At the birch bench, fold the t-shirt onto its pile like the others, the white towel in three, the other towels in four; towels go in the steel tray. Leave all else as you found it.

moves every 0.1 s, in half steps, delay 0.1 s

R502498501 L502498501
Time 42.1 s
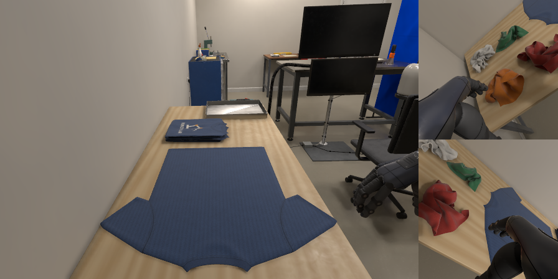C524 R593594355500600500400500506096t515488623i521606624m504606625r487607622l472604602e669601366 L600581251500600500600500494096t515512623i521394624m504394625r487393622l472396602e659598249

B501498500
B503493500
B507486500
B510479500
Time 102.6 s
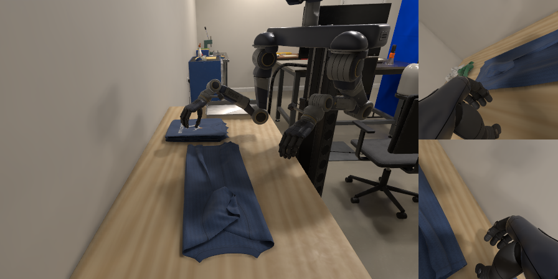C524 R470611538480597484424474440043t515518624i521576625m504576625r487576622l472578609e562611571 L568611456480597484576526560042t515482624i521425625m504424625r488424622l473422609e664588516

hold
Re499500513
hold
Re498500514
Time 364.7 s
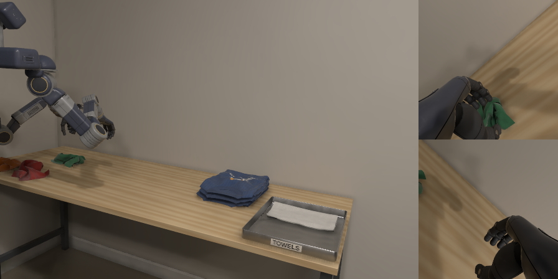C511 R354599729500600500535500594044t515517625i521576626m504576626r487577622l472579609e369579638 L298600756500600500449500414044t515483624i521424625m504424625r487423622l473421609e231596699

B506545499
B505542500
B504539500
B504537500
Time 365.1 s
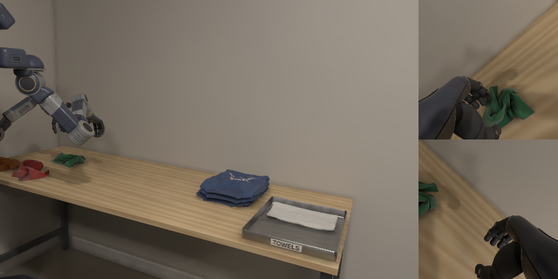C511 R337600739500600500535500594044t515517625i521576626m504576626r487577622l472579609e353579648 L281600766500600500449500414044t515483624i521424625m504424625r487423622l473421609e215596709

B504534500
B504530500
B504526500
B503523500
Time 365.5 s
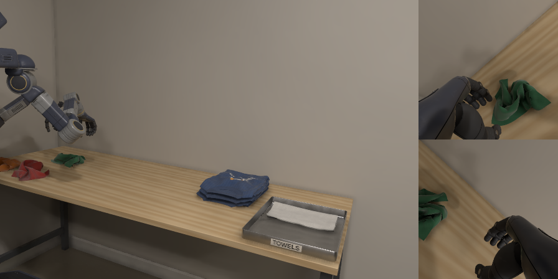C511 R325599747500600500535500594044t515517625i521576626m504576626r487577622l472579609e341579655 L269600773500600500449500414044t515483624i521424625m504424625r487423622l473421609e203596716

B502521500
B502517500
B502513500
B501510500
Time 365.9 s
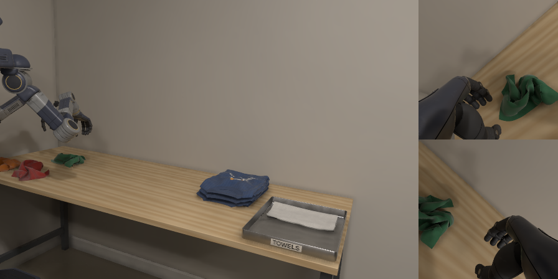C511 R318599751500600500535500594044t515517625i521576626m504576626r487577622l472579609e335579659 L262600778500600500449500414044t515483624i521424625m504424625r487423622l473421609e197596720

B501507500
hold
hold
hold
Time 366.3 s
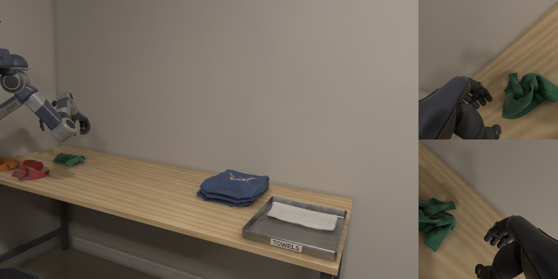C511 R316600753500600500535500594044t515517625i521576626m504576626r487577622l472579609e333579660 L260600779500600500449500414044t515483624i521424625m504424625r487423622l473421609e195596721

hold
hold
hold
R505508520500504500500t500506500i500494500m500494500r500495500l500494500 L496520510500486500500t500499500r500503500l500503500
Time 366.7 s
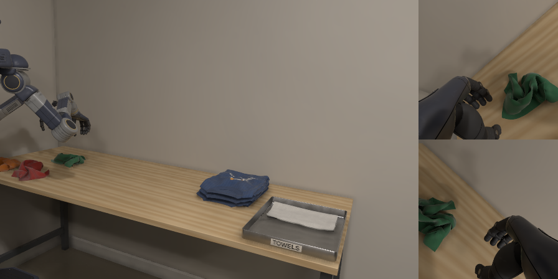C511 R316600752500600500535500594044t515517625i521576626m504576626r487577622l472579609e333579660 L260600779500600500449500414044t515483624i521424625m504424625r487423622l473421609e195596721

R511518542500508500500 L497540520500474500500t500495500i500503500m500501500
R514520550500508500500t500506500i500493500m500494500r500495500l500494500 L499548524498468500500t500497500m500503500
R514520550500508500500t500501500i500498500m500499500r500495500l500496500 L499546526498468500500t500497500i500502500m500501500
R515520548502510500500t500505499i500496499m500498499 L497546524500468500500t500493499i500504499m500502500
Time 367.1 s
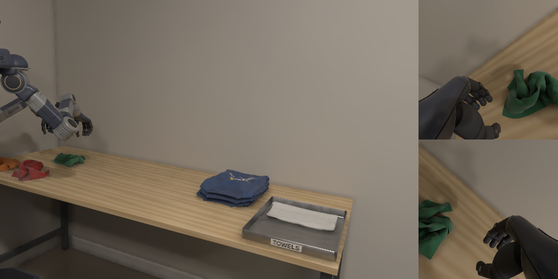C511 R319603761500600499540501592031t515523625i521569626m504570626r487571621l472572609e333578668 L260608784500600499467499406039t515480624i521426625m504425625r487426622l473424609e196596720

R513520548502510500500t500503500i500499500m500498500 L497544522500468500500t500499500i500501500m499500500
R513520548502508498500t500504499i500497499m500498499e501486540 L497544522498468500500t500502500m500501500
R513520548502508498500t500506498i500496499m500497499e501484540 L497546524500468500500t500504501
R515520548502508500500t499500500i500501500m501500500e497486540 L499546524500468500500i500499500
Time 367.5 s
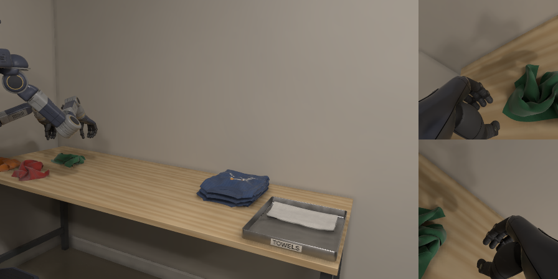C511 R322608772500600500546500589025t515527624i521567625m504568625r487568621l472570609e333575676 L259618789500600498491498400037t515478624i521427625m504426625r487426622l473424609e198596721

R513520548502510500500m500501501e493486542 L497546524498468500500
R513520548500510500500t500497501i500503501 L497544524500470500500
R513520546500508500500 L497544522500470500500
R511520544502508500500 L499544520500472500500
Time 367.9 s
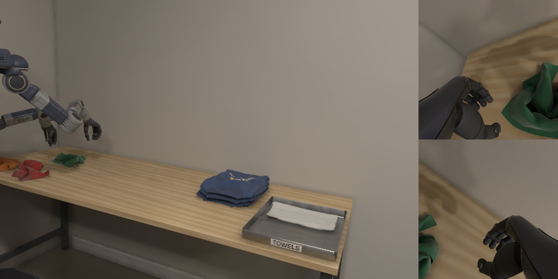C511 R326613783500600499552501586027t515526624i521568626m504568626r487568621l472570609e331572685 L259629795500600497514497401038t515480625i521427625m504426625r487426622l473424609e201594724

R509522540502508498500 L499544516500476500500
R507524534502508498500 L498542510500486500500
R503526528502508500500 L500542506
R501526526502508500500 L500540504
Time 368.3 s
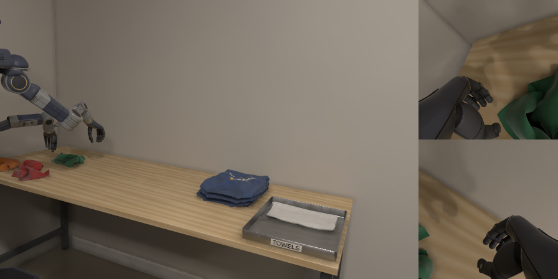C511 R328619792500600500557500582027t515526624i521568626m504568626r487568621l472570609e327571693 L259639798501600497529496404038t515480625i521427625m504426625r487426622l473424609e204593725

R501524524500508500500 L500536502
R498514514500506498500 L500522500
R498504502
hold
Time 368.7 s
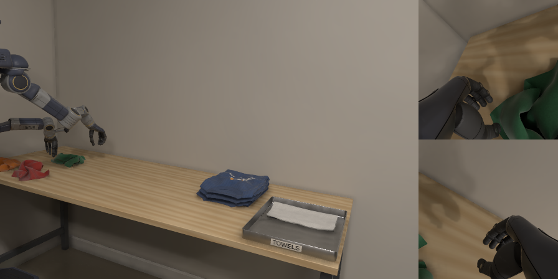C511 R328623796500600500561500579027t515526624i521568626m504568626r487568621l472570609e324570696 L260645799501600497528497404038t515480625i521427625m504426625r487426622l473424609e204593725

hold
R498498498
hold
L498504500
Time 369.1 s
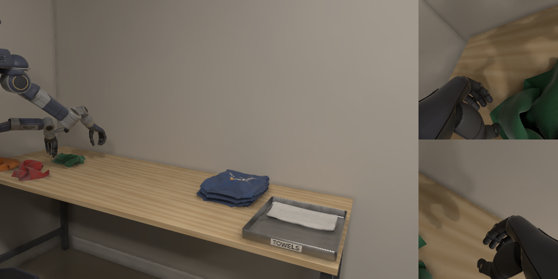C511 R328623796500600500561500579027t515526624i521568626m504568626r487568621l472570609e324570696 L260645799501600497528497404038t515480625i521427625m504426625r487426622l473424609e204593725

L498510500
L498512498
L498512498500500498500
L496514498
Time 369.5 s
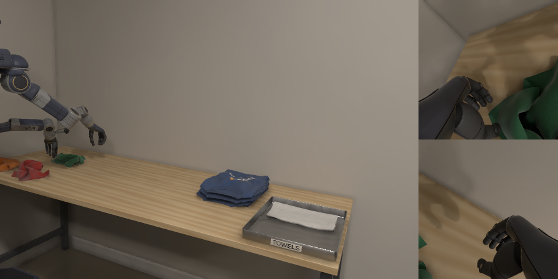C511 R328623796500600500561500579027t515526624i521568626m504568626r487568621l472570609e324570696 L260647799501600497528497404038t515480625i521427625m504426625r487426622l473424609e204593725

L494516498
L496512498
hold
hold
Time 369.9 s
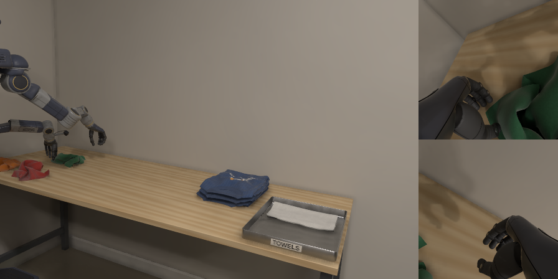C511 R328623796500600500561500579027t515526624i521568626m504568626r487568621l472570609e324570696 L259650799501600497528496404038t515480625i521427625m504426625r487426622l473424609e204593725

hold
L500500498
L500502498
L498504498
L498504498
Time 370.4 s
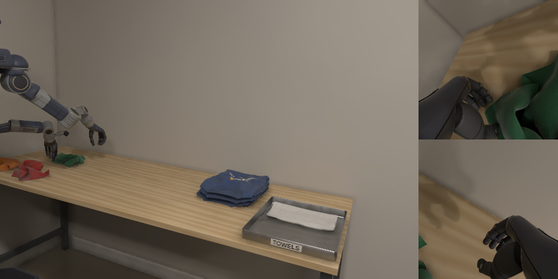C511 R328623796500600500561500579027t515526624i521568626m504568626r487568621l472570609e324570696 L259651799501600497528496404038t515480625i521427625m504426625r487426622l473424609e204593725

L498506498
L500506498
hold
hold
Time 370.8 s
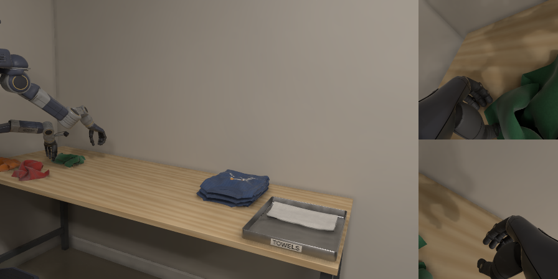C511 R328623796500600500561500579027t515526624i521568626m504568626r487568621l472570609e324570696 L259652799502600497529497404038t515480625i521427625m504426625r487426622l473424609e204593725

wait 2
L498504496t500494500i500504501m500504501r500505500l500505500
L500504494
L500504492t500494500i500505500m500505500r500505500l500505500
L500506490t500495500i500508500m500506500r500505500l500505500
